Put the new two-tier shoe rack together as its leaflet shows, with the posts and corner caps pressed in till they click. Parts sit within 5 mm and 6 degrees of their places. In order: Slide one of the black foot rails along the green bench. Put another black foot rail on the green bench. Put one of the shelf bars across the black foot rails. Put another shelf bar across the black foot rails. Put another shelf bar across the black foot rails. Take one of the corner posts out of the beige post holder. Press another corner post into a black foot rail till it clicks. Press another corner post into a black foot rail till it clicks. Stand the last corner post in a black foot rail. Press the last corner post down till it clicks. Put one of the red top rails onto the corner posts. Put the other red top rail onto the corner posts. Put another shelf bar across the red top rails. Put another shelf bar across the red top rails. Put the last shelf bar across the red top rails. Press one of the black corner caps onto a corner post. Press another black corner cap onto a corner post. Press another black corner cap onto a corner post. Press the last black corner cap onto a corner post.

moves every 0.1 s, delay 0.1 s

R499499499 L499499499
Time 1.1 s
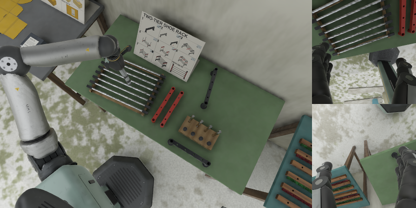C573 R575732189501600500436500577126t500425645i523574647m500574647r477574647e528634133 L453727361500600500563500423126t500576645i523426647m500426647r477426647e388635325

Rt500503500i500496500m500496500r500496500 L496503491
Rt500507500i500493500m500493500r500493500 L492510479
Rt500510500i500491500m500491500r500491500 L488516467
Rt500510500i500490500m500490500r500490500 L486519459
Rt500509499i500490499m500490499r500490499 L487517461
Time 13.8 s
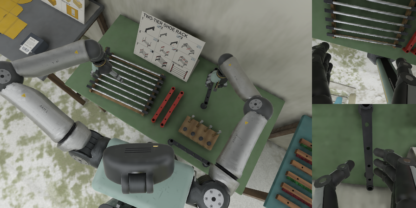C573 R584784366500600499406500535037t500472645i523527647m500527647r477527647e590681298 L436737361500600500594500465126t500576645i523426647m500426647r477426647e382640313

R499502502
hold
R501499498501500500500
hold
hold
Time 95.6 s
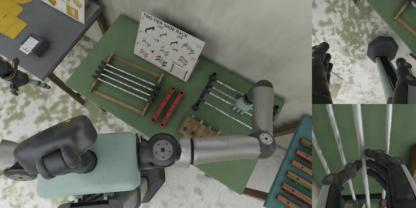C573 R615782330501600502445502417006t500487644i523510646m500511646r477511645e590682266 L348725340500600500600500507126t500576645i523426647m500426647r477426647e318628275

hold
R499500499501500500500
R499501499
R500502498502500500500
R500502499
R500502498502500501500
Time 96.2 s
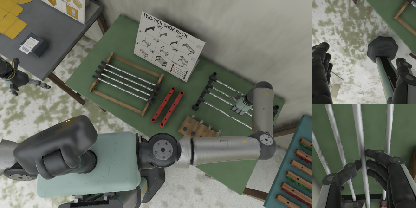C573 R616783330501600504444504417006t500487644i523510646m500511646r477511645e590682265 L348725340500600500600500507126t500576645i523426647m500426647r477426647e318628275

R499502499502500501500
R500502498502500500500
R500502498502500500500
R500503498
R499504499
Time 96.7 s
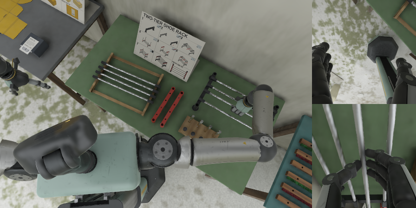C573 R616785330500600507444506417006t500487644i523510646m500511646r477511645e590682263 L348725340500600500600500507126t500576645i523426647m500426647r477426647e318628275

R499504499
R499504499
R499504499
R499504499
R499503499
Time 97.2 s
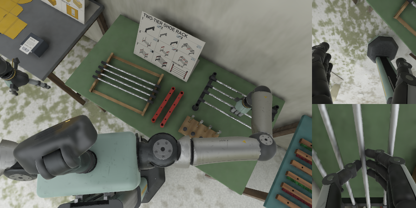C573 R616788330500600507444506417006t500487644i523510646m500511646r477511645e590682264 L348725340500600500600500507126t500576645i523426647m500426647r477426647e318628275

R499503499
R499504499
R499504499
R500504499
R500504499
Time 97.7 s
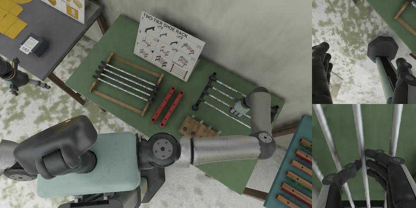C573 R616791330500600507444506417006t500487644i523510646m500511646r477511645e590682265 L348725340500600500600500507126t500576645i523426647m500426647r477426647e318628275

R499498499
Rt500520491i500488495
hold
hold
hold
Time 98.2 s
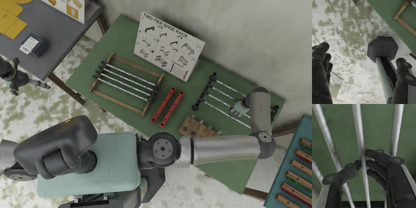C573 R616791330500600507444506417006t500487644i523510646m500511645r477511645e590682266 L348725340500600500600500507126t500576645i523426647m500426647r477426647e318628275

hold
Rt500518491i500489495m500490496r500491496
Rt500508496i500495498m500496498r500496498
R499498499t500499500i500501500m500501500r500501500
hold
Ri500501500
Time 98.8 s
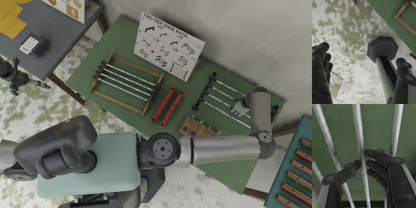C573 R616791330500600507444506417009t500485645i523512646m500512646r477513645e590682266 L348725340500600500600500507126t500576645i523426647m500426647r477426647e318628275

R500497499t500499500m500501500r500501500
R500490499t500498500i500502500m500502500r500502500
R499483499t500494500i500506500m500506500r500506500
R499481499t500493500i500508500m500507500r500507500
R498484499m500506501r500505501
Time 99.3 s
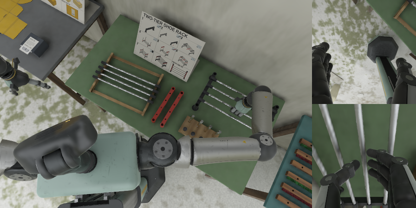C573 R616786330500600508444506417019t500480645i523517646m500517646r477517645e590682263 L348725340500600500600500507126t500576645i523426647m500426647r477426647e318628275

R499490499r500503501
hold
Rm500501500
Ri500501500r500501500
Ri500501501m500501500
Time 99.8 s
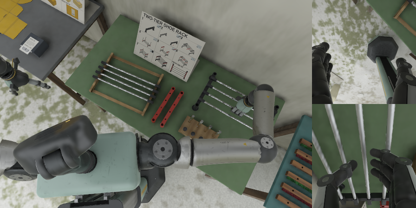C573 R616783330500600508444506417025t500477645i523520646m500521646r477520646e590682262 L348725340500600500600500507126t500576645i523426647m500426647r477426647e318628275

Rt500492503i500513504m500508503r500512503
Rt500475506i500535504m500525505r500539504
Rt500462503i500561494m500541502r500565492
Rt500458498i500565481m500543497r500565481
Ri500546479m500530495
Rt500481496
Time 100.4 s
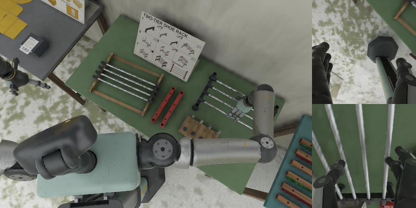C573 R616783330500600507444506417108t500439649i523587640m500565649r477589639e590682262 L348725340500600500600500507126t500576645i523426647m500426647r477426647e318628275

Rt500489496i500509492r500508493
Rt500494498
Ri500502498
R499494499i500501500e500496501 L499495499e500496501
R499487499e500489501 L499488499e501488501
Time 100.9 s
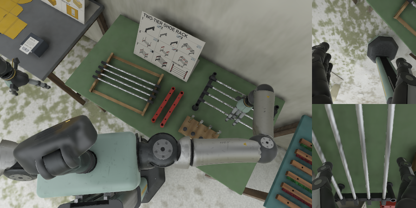C573 R616783330500600507444506417126t500425645i523602629m500574647r477602630e590682262 L348725340500600500600500507126t500576645i523426647m500426647r477426647e318628275

R499480499e500483501 L499481499e501481501
R499475499i500499500e500479500 L499475498e501478500
R499473499e500479500 L499474498e501478500
R499477498i500501499e500479501 L499478498e501479501
R499479500i500502498e500480502 L499480499e501479502
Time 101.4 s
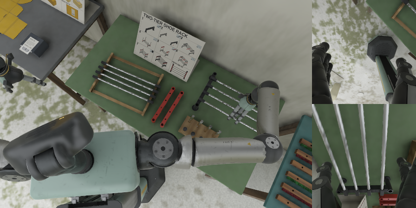C573 R616771330500600508444506417126t500424645i523599632m500574647r477602629e590670262 L348713340500600500600500507126t500576645i523426647m500426647r477426647e318616275

R499479500e500480502 L499480499e501479502
R499478500i500504496e500479501 L499479499e501479501
R499479498i500504496e500479501 L499480498e500480501
R499483498e500480503 L499484498e499482503
R499489499e500485504 L499491498e499487504
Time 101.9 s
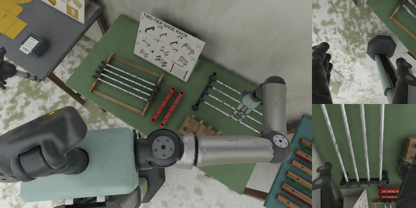C573 R616761330500600507444506417126t500424645i523599632m500574647r477602629e590659262 L348702340500600500600500507126t500576645i523426647m500426647r477426647e318605275

hold
hold
hold
hold
R498498497i500503497
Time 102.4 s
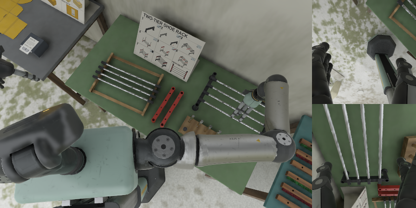C573 R616760330500600507444506417126t500424645i523599632m500574647r477602629e590658262 L348701340500600500600500507126t500576645i523426647m500426647r477426647e318604275

R493498491500501500500t500504500m500496500
R487497485499502500500t500507500m500493500
R483496481499503500500t500510500m500490500
R483496481499503500500t500510499m500490499
R484497481499503500500t500509499m500490499
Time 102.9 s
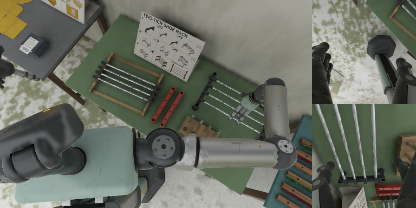C573 R610759324501600506442505419114t500433646i523599633m500564647r477602629e589658254 L348701340500600500600500507126t500576645i523426647m500426647r477426647e318604275

R484497481499504500500t500508500m500490500
R484497481500504501500t500507500m500490500
R484497482500503501500t500506500m500489500
R484497481499503500500t500507500m500489500e497503483
R484496481499503500500t500507500m500489500e497503484
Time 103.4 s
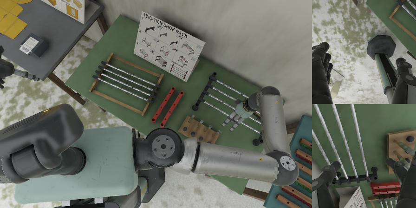C573 R603758315500600505437505423089t500443645i523599633m500550647r477602629e588657245 L348701340500600500600500507126t500576645i523426647m500426647r477426647e318604276

R483496481499503500500t500508500m500489500e496503483
R483497481499503500500t500509500m500488500e496501484
R484499481499503501500t500509499m500488500e497494487
R484499481499503501500t500509499m500488500e497489488
R484499481499504500500t500509500m500495500
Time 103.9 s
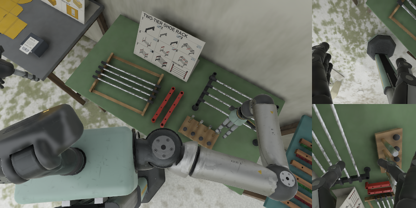C573 R594757305501600504433503426061t500454645i523599633m500533647r477602629e586657236 L348701340500600500600500507126t500576645i523426647m500426647r477426647e318604276

R484501482499504500500t500509500m500495500
R484503481499503500500t500510500m500496500 L499500499
R485503482499503500500t500511500
R486503482500503500500t500505500m500499500
R487504484500503500500t500508498i500503498m500486496r500498502
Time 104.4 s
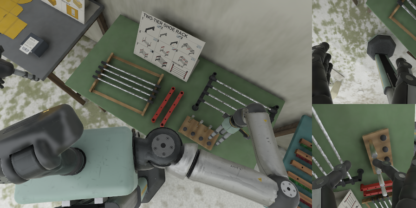C573 R585758295501600502427502431038t500468645i523599633m500524647r477602629e583655227 L348701340500600500600500507126t500576645i523426647m500426647r477426647e318604276

R492502490t500501500i500504496m500499500r500501500
Rt500504500m500503501
Rt500503500i500502498m500501500r500501500
Rt500512497i500496503m500484494r500495504
Rt500501500i500501500m500502500r500499501
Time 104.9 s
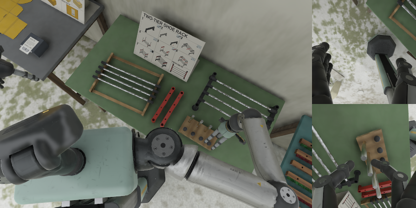C573 R582759292501600501426502433031t500472645i523602629m500521646r477603629e582654226 L348701340500600500600500507126t500576645i523426647m500426647r477426647e318604276

Rt500500501m500507502r500502498 L499499498
Rr500504496
R500500498r500503497
Rr500503497
hold
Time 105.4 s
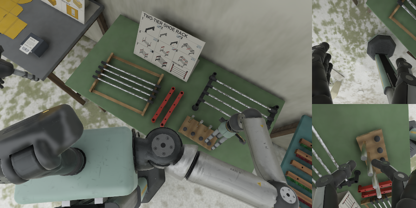C573 R582759292501600501426502433030t500475645i523603629m500523646r477600632e582654226 L348701340500600500600500507126t500576645i523426647m500426647r477426647e318604276

hold
R499509500
R499520501500500501500r500504496e504507510 Le500500500
R499530501e505509514
R500537501500500500500e506510518
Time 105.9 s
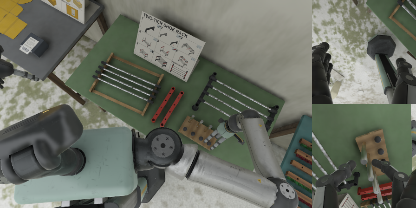C573 R582767293500600501426501433030t500475645i523603629m500523646r477600631e584656229 L348701340500600500600500507126t500576645i523426647m500426647r477426647e318604275

R500541499e507509520
R500539499e508503525
R501533498e508498529
R500525498t500502500m500499500r500503498e507495528
R499513498t500505500m500495500e504496517
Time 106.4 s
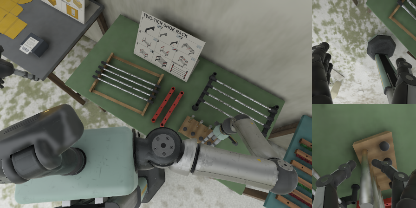C573 R583786293500600501426501433030t500475645i523603629m500523646r477600631e587658241 L348701340500600500600500507126t500576645i523426647m500426647r477426647e318604275

R499504498e502496508
Rt500505500m500495500
R499499499t500505500m500495500
Rt500505500m500495500
Rt500505500m500495500
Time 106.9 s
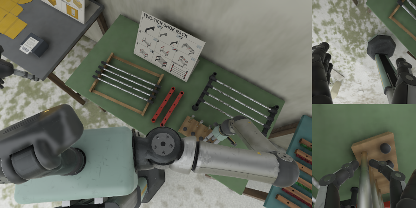C573 R582788293500600501426501433017t500482645i523603629m500516646r477603629e588657246 L348701340500600500600500507126t500576645i523426647m500426647r477426647e318604275

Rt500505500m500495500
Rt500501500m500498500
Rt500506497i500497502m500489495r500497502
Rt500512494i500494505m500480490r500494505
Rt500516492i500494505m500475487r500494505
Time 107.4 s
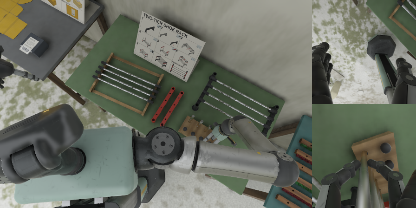C573 R582788293500600501426501433011t500485645i523601631m500513646r477601631e588657246 L348701340500600500600500507126t500576645i523426647m500426647r477426647e318604275

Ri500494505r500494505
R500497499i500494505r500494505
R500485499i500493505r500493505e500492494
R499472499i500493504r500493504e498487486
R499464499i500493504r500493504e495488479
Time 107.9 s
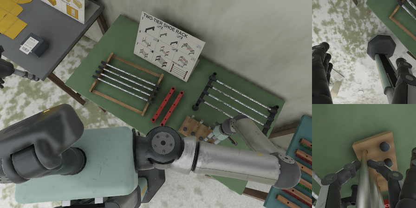C573 R583784293500600501426501433002t500488643i523591638m500508644r477591638e588656245 L348701340500600500600500507126t500576645i523426647m500426647r477426647e318604275

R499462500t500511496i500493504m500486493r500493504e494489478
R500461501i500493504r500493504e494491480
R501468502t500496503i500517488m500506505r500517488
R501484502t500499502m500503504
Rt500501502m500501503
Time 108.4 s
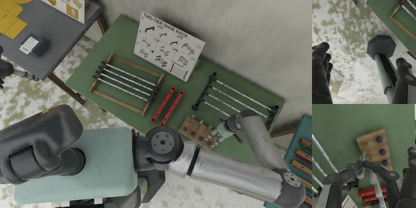C573 R583766293501600501426501433000t500490644i523593637m500506645r477593637e585650234 L348701340500600500600500507126t500576645i523426647m500426647r477426647e318604276

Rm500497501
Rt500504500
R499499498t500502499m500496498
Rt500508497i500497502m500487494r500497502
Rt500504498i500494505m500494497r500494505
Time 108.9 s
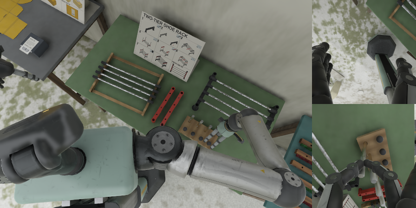C573 R583766294500600501426501433000t500491645i523602629m500505647r477602629e585650234 L348701340500600500600500507126t500576645i523426647m500426647r477426647e318604276

Rt500503499
R500495499t500500499i500499500m500498499r500498502
R500490499t500492500i500503498m500508500r500502498
R499487499t500485500i500508493m500517500r500505496
R498487500t500485500m500518500
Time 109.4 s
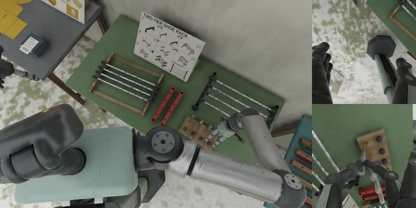C573 R583763293501600501426501433003t500488645i523594636m500509646r477598633e585649233 L348701340500600500600500507126t500576645i523426647m500426647r477426647e318604276

R497487501i500507494m500512500
R497488503r500501499
R496489505
R495490506i500503497
R496493504
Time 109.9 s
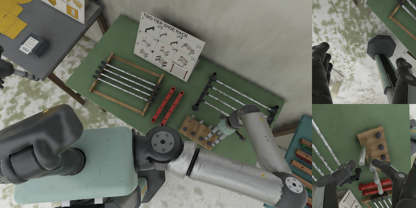C573 R581757296501600501426501433031t500475645i523601631m500523646r477602629e584647231 L348701340500600500600500507126t500576645i523426647m500426647r477426647e318604276

hold
Ri500504497
hold
Ri500502498
hold
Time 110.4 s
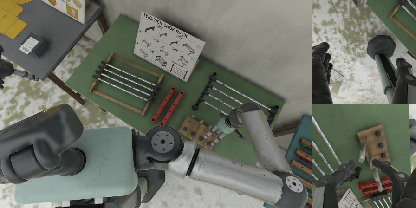C573 R581756296501600501426501433031t500475645i523603629m500524646r477602629e584647232 L348701340500600500600500507126t500576645i523426647m500426647r477426647e318604276

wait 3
R499499500
hold
hold
R499500499500498500500
R499500500499496500500
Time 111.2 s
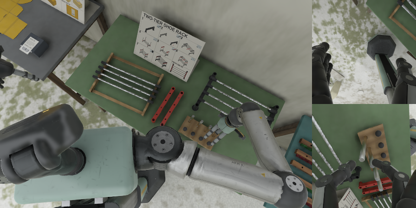C573 R581756297501600501426501432031t500475645i523603629m500524646r477602629e584647232 L348701340500600500600500507126t500576645i523426647m500426647r477426647e318604276

R500500500498496500500
R500500500499496500500
R499500500499495500500
R499500500499495500500
R500500500499496500500
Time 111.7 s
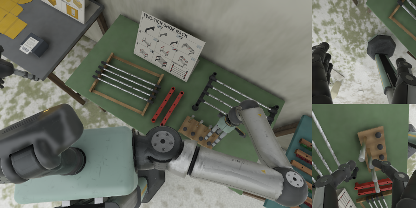C573 R581756297500600499433499426031t500475645i523603629m500524646r477602629e585647235 L348701340500600500600500507126t500576645i523426647m500426647r477426647e318604276

R500500500499496500500e501505505
R499500500498495500500
R499500500498496500500
R499500501499496500500
R500500500499495500500
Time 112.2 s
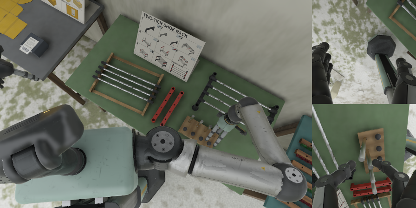C573 R581757298500600496438497421031t500475645i523603629m500524646r477602629e586648237 L348701340500600500600500507126t500576645i523426647m500426647r477426647e318604275

R500500500499495500500
R499500500499496500500
R499500500499496500500
R500500500499496500500
R500500500498496500500
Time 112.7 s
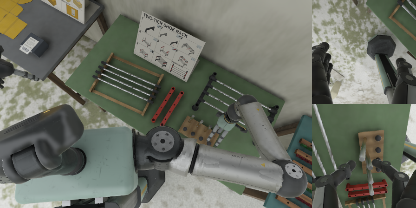C573 R581757298501600494446495416031t500475645i523603629m500524646r477602629e587649240 L348701340500600500600500507126t500576645i523426647m500426647r477426647e318604275

R499500500498495500500
R499500500499495500500
R499500500499496500500
R499500500499496500500
R499500500499495500500
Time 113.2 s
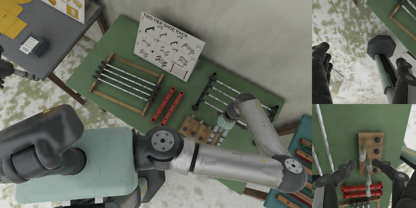C573 R580758299501600491453492412031t500475645i523603629m500524646r477602629e587649243 L348701340500600500600500507126t500576645i523426647m500426647r477426647e318604275

R500500500499496500500
R500500500499496500500
R499500500499495500500
R499500500498495500500
R499500500498496500500
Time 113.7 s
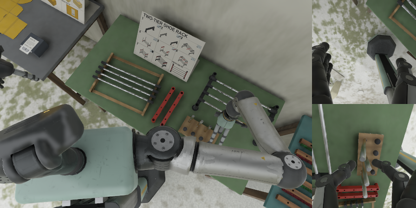C573 R580758299502599489461490409031t500475645i523603629m500524646r477602629e588649245 L348701340500600500600500507126t500576645i523426647m500426647r477426647e318604275

R499500500499496500500
R500500500499496500500
R500500500499495500500
R499500500499496500500
R499500500499496500500
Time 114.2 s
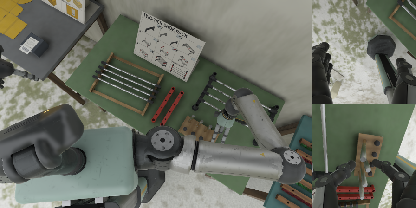C573 R580759300503599486469488406031t500475645i523603629m500524646r477602629e589650249 L348701340500600500600500507126t500576645i523426647m500426647r477426647e318604275

R499500500499495500500
R499500500499495500500
R499500500498496500500
R500502499498496499500
R501510497
